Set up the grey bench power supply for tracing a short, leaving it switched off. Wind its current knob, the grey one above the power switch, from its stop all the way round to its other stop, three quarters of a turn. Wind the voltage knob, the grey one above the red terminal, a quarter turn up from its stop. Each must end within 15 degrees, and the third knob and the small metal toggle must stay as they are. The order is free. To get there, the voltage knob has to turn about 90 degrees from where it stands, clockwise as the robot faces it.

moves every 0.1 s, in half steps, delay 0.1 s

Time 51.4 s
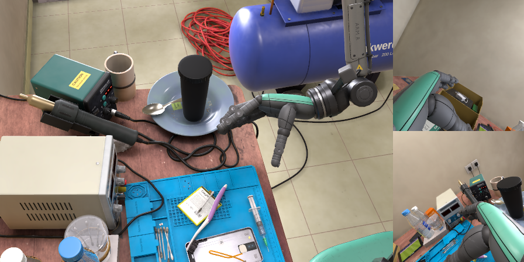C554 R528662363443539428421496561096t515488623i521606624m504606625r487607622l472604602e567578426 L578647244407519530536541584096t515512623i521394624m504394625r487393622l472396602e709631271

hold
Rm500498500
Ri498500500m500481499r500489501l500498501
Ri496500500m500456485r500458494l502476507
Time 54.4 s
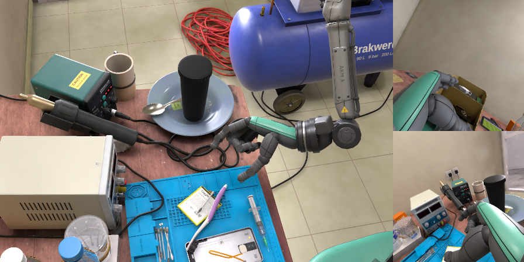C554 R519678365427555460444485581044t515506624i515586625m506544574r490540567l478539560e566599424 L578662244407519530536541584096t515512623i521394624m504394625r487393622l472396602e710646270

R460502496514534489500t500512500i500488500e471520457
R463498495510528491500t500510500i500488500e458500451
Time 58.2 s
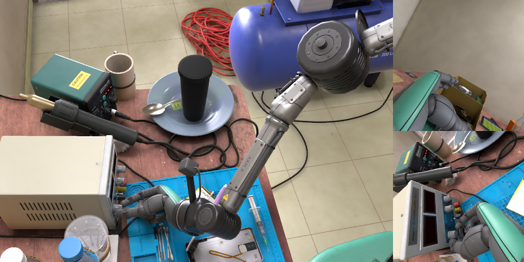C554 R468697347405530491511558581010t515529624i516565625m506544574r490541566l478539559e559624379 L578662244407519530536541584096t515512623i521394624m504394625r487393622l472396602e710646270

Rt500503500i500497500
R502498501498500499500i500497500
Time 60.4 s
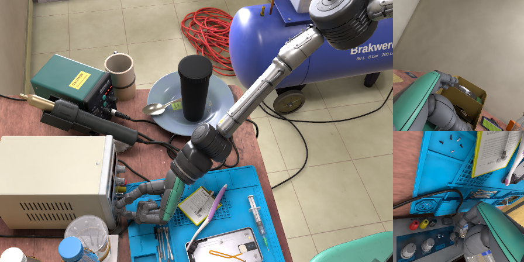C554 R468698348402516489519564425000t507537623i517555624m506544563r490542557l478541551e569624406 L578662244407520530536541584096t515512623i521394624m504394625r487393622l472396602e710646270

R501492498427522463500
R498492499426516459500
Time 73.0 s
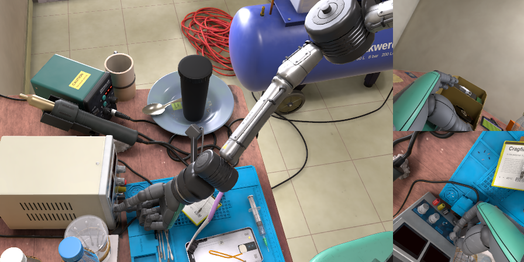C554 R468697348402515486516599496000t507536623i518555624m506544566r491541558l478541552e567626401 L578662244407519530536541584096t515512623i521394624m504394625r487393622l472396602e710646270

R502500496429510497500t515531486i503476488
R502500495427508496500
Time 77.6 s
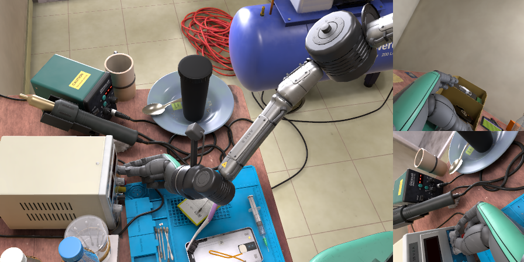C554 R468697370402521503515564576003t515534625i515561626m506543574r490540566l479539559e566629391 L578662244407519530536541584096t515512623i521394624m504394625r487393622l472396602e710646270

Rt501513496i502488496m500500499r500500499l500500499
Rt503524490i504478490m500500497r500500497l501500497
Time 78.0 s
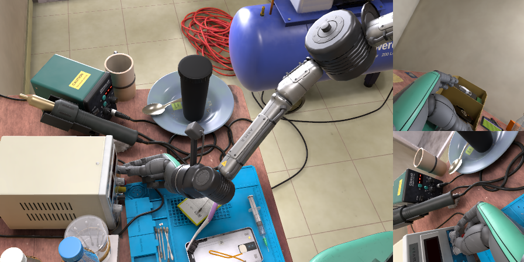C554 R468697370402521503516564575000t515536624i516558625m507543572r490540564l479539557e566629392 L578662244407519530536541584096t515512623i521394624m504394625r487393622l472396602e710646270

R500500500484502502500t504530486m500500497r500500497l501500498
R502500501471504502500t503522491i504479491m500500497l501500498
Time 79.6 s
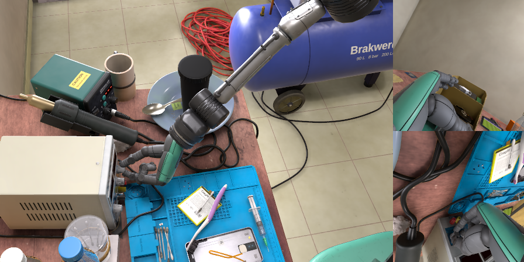C554 R468698370403525499518567428000t513535624i516556625m507545563r490543556l478542551e567613416 L578662244407520530536541584096t515512623i521394624m504394625r487393622l472396602e710646270

R503498499476502496500
L501500498
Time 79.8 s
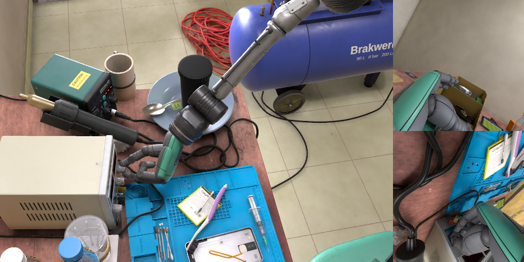C554 R468698370404527498518559421000t514536624i517557625m507545563r490543556l478542551e564610415 L578662244407519530536541584096t515512623i521394624m504394625r487393622l472396602e710646270

R502498496498498499500
hold
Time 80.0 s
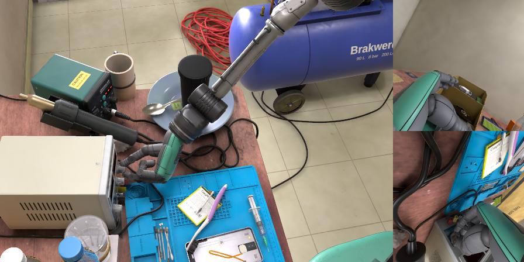C554 R468698370404527497518558420000t514536624i517557625m507545563r490543556l478542551e564609415 L578662244407520530536541584096t515512623i521394624m504394625r487393622l472396602e710646270

hold
Rt508529487i504477489 L501500498
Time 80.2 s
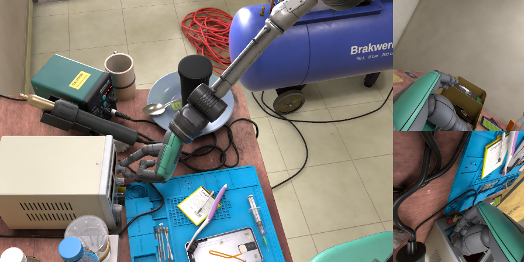C554 R468698370404527497519557420000t514536624i517557625m507545563r490543556l478542551e564609415 L578662244407520530536541584096t515512623i521394624m504394625r487393622l472396602e710646270

Rt504514496i502489496
Rt500499500i500501500
Rt500499500
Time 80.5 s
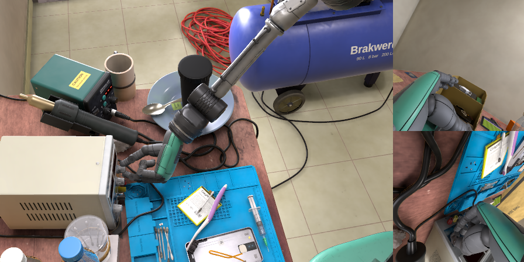C554 R468698370404527497519557420001t514535624i517557625m507545563r490543556l478542551e564609415 L578662244407519530536541584096t515512623i521394624m504394625r487393622l472396602e710646270

Rt500499500i499502500
Rt500499500i500502500
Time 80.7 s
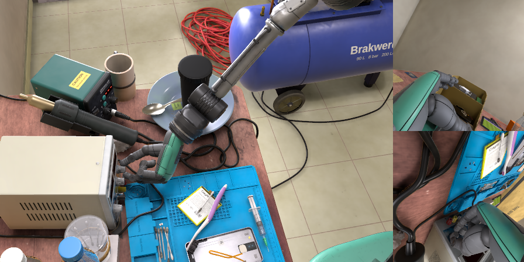C554 R468698370404527497519557420005t514532625i517559625m507545563r490543556l478542551e564609415 L578662244407519530536541584096t515512623i521394624m504394625r487393622l472396602e710646270

Rt500498499i500504500
Rt500493499i499507500m500499505r500498504l500499504
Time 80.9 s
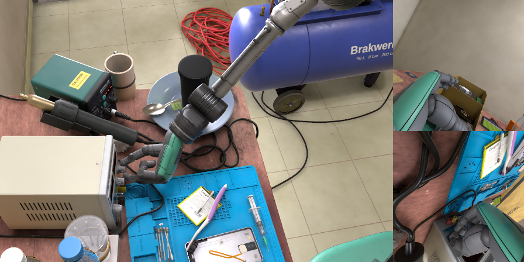C554 R469697370404527497519558421006t514531625i517560625m507545563r490543556l478542551e564609415 L578662244407519530536541584096t515512623i521394624m504394625r487393622l472396602e710646270

Rm500499504r500499503l500499503
Rt501496500m500500506r500498507l501498506
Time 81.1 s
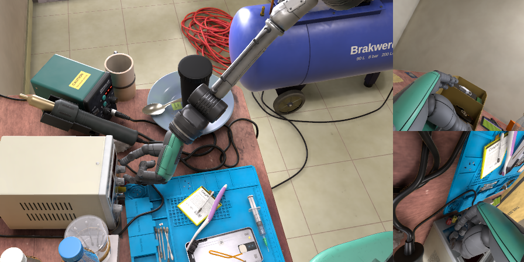C554 R468697370404527496519558421011t514528624i516564625m507544565r490542558l478541553e564609415 L578662244407519530536541584096t515512623i521394624m504394625r487393622l472396602e710646270

Rm500500503r500500504l500500503
Rt501501500r500500504l500500503
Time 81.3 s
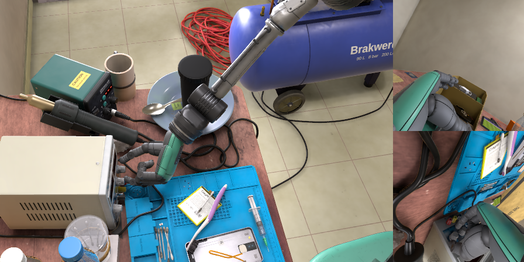C554 R468698370404527496519558421014t515526624i516566625m507544568r490541561l478540555e564609415 L578662244407519530536541584096t515512623i521394624m504394625r487393622l472396602e710646270

Rm499500502r500500502l500500502
Rr500500502
Rm500500502
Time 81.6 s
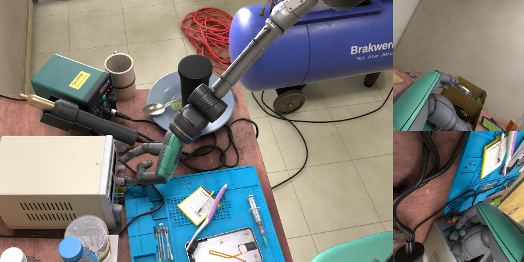C554 R468698370404527497519558421014t515527624i516567625m506544570r490541564l478540558e564609415 L578662244407519530536541584096t515512623i521394624m504394625r487393622l472396602e710646270

R502500501m500500502r500500502l501500501
Rm500500502r500499501
R507500499502500501500m500500502r500499501
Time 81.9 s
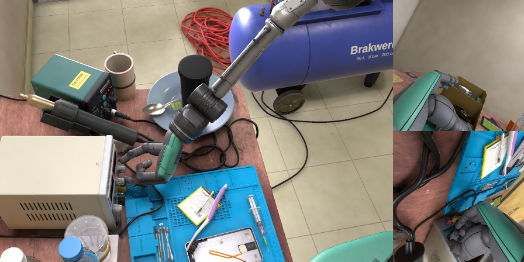C554 R468697370404527497519558421013t515527624i516567625m506544571r490541565l478540558e564609415 L578662244407519530536541584096t515512623i521394624m504394625r487393622l472396602e710646270

R514498498504500502500m500500502l500499501
R523500493510498502500m500500502
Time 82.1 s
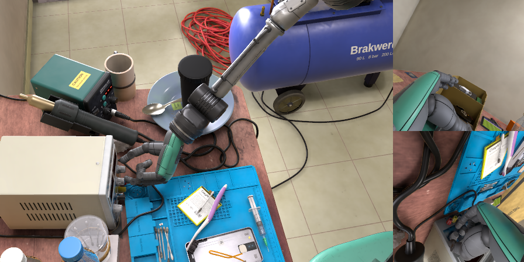C554 R469698370404527497519559421013t515527624i516567625m506543572r490541566l479540559e565610416 L578662244407519530536541584096t515512623i521394624m504394625r487393622l472396602e710646270

R528496491518496504500
R534492493525492507500e581570525
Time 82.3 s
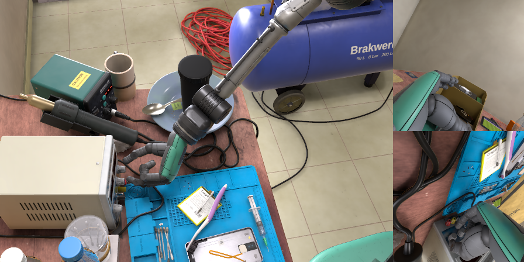C554 R471697369404526497519561423013t515527624i516567625m506543573r490540566l479539559e567611417 L578662244407519530536541584096t515512623i521394624m504394625r487393622l472396602e710646270

R536482498543488511500
R537472495563484515500e595586492
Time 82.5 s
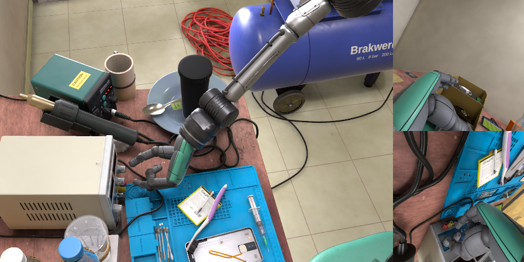C554 R476697368403524496520570431013t515527624i516567625m506543574r490540566l479539560e580622420 L578662244407519530536541584096t515512623i521394624m504394625r487393622l472396602e710646270

R540466494576482516500t500496500i500504500e574564487
R544456485586478514500t500491500i500510500e536526494
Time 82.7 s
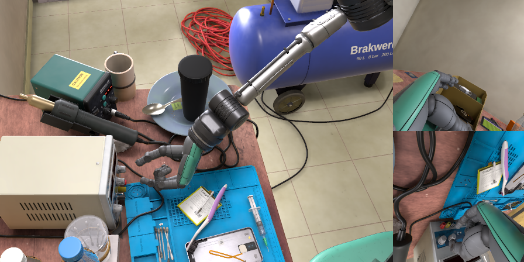C554 R479695367402521495520581445013t515527624i516567625m506543574r490540566l479539560e585626420 L578662244407519530536541584096t515512623i521394624m504394625r487393622l472396602e710646270

R545450478590474509500t500486500i499515500e501500503
R538456479570480505500t500486500i499514500e487488505
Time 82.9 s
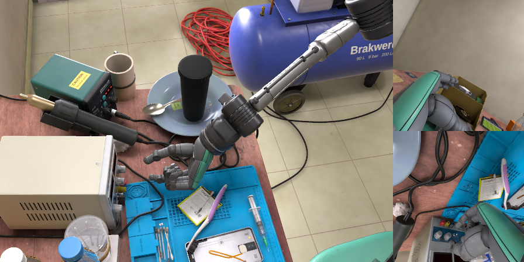C554 R485690366402517493519596481022t515521624i516573625m506543574r490540566l479539560e589629420 L578662244407519530536541584096t515512623i521394624m504394625r487393622l472396602e710646270

R524472486540488503500
R510484491517496501500i500504500
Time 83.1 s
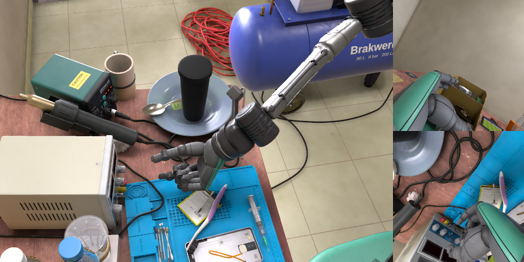C554 R489686364402518491518598504035t515512624i515582625m506543574r490540566l479539560e588628421 L578662244407519530536541584096t515512623i521394624m504394625r487393622l472396602e710646270

R504496495
hold
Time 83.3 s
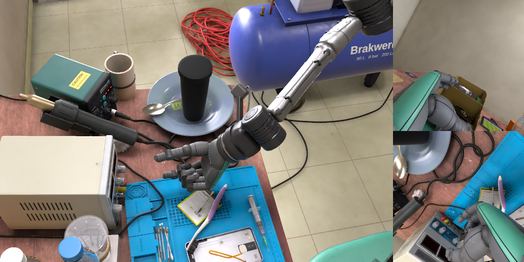C554 R489684364402518490517598509039t515510624i515584625m506543574r490540566l479539560e587627420 L578662244407519530536541584096t515512623i521394624m504394625r487393622l472396602e710646270

hold
hold
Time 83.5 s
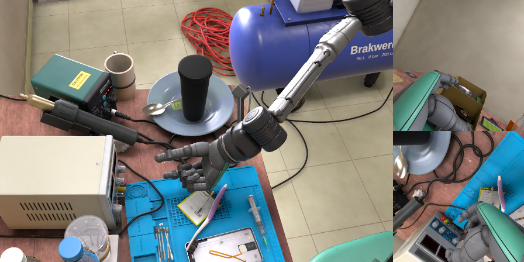C554 R489684364402518490517598509039t515509624i515584625m506543574r490540566l479539560e587628420 L578662244407519530536541584096t515512623i521394624m504394625r487393622l472396602e710646270

hold
hold
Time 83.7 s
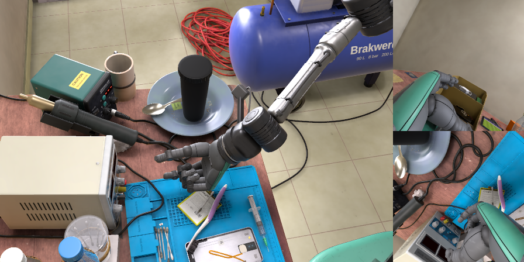C554 R489685364402518490517598509039t515509624i515584625m506543574r490540566l479539560e587628420 L578662244407519530536541584096t515512623i521394624m504394625r487393622l472396602e710646270

hold
hold
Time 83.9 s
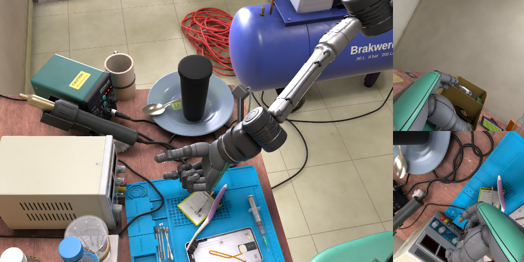C554 R489685364402518490517598509039t515509624i515584625m506543574r490540566l479539560e587628420 L578662244407519530536541584096t515512623i521394624m504394625r487393622l472396602e710646270

hold
hold
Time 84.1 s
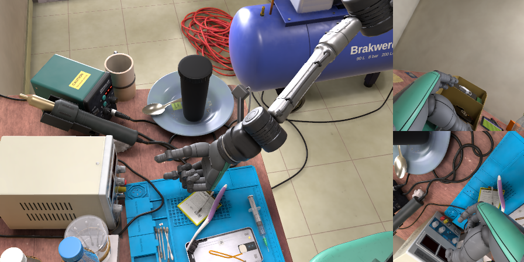C554 R489685364402518490517598509039t515509624i515584625m506543574r490540566l479539560e587628420 L578662244407519530536541584096t515512623i521394624m504394625r487393622l472396602e710646270

done
